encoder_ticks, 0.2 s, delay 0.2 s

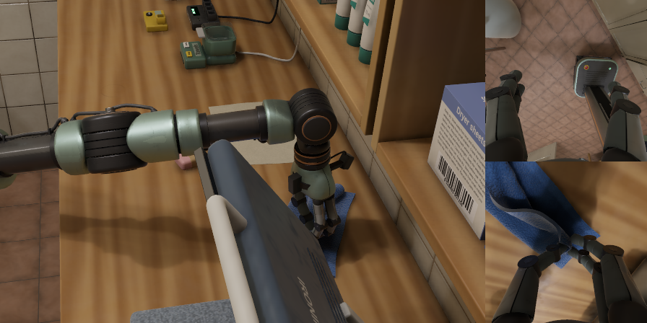R joints -26 116 32 -56 91 -117, 353 -799 60, 4 -8 -100, -38 -92 6, 1, tips 0 -6 146, 12 15 146, -12 9 148. L joints 14 125 138 -55 76 -51, 314 325 19, 0 0 -100, 0 -100 0, 126, tips 0 75 145, 12 -74 147, -12 -74 147. Torso joints 480. Camera -523 -1192 917, 68 42 -60, 55 -84 3
1757,3370,2417,1414,3082,714,1,0,-6,146,12,15,146,-12,9,148,2206,3469,3613,1419,2908,1464,126,0,75,145,12,-74,147,-12,-74,147,480

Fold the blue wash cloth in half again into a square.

1737,3349,2417,1404,3034,774,0,0,0,144,12,14,146,-12,1,146,2207,3469,3614,1419,2909,1464,126,0,75,145,12,-74,147,-12,-74,147,480
